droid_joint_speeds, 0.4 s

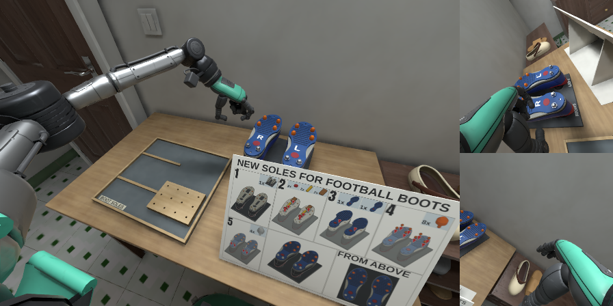R joints -2 128 37 88 117 -77 21, 480 -335 551, 0 0 -100, 100 0 0, 96, tips 15 -12 123, 21 106 124, 4 106 125, -13 107 122, -28 104 102. L joints 90 49 -80 77 113 -69 -51, 575 191 224, 1 0 -100, -27 96 -1, 25, tips 17 -19 107, 17 -75 108, 6 -44 74, -10 -40 66, -21 -39 59. Torso joints 258. Base. Head 20 39. Camera 128 29 554, 66 27 -71, 34 -94 -4

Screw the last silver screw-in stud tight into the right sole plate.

[0.00, 0.00, 0.00, 0.00, 0.00, 0.00, 0.00, 0.00, 0.000, 0.000, 0.000, 0.000, 0.000, 0.000, 0.000, 0.000, 0.000, 0.000, 0.000, 0.000, 0.000, 0.000, 0.000, 0.18, 0.05, 0.00, -0.32, 0.14, -0.31, -0.26, 0.74, 0.000, 0.000, 0.000, 0.000, 0.000, 0.000, 0.000, 0.000, 0.000, 0.000, 0.000, 0.000, 0.000, 0.000, 0.000, 0.001, 0.000, 0.000, 0.000, 0.00, 0.00]
